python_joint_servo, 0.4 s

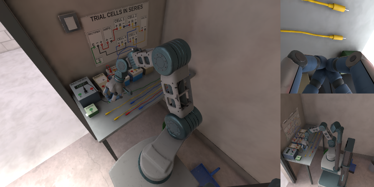R joints 75 -78 21 108 -32 38 -38, 490 13 89, 10 43 -90, 41 80 43, 2, tips 0 -13 156, 8 0 154, 0 8 153, -13 0 156. Torso joints 529. Base. Head -34 50. Camera 4 120 696, 53 -36 -77, -56 -83 0
arm.servo_j([1.303, -1.363, 0.373, 1.886, -0.565, 0.665, -0.659])
arm.gripper.move(0.002)
arm.move_thumb(0.000, -0.013, 0.156)
arm.move_index(0.008, 0.000, 0.154)
arm.move_middle(0.000, 0.008, 0.153)
arm.move_ring(-0.013, 0.000, 0.156)
torso.move(0.529)
base.move(0.000, 0.000, 0.000)
head.move(-0.592, 0.873)

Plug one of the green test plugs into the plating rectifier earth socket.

arm.servo_j([1.310, -1.668, 0.197, 2.069, -0.317, 0.395, -0.979])
arm.gripper.move(0.000)
arm.move_thumb(0.000, 0.017, 0.134)
arm.move_index(-0.028, 0.000, 0.120)
arm.move_middle(0.000, -0.028, 0.120)
arm.move_ring(0.030, 0.000, 0.117)
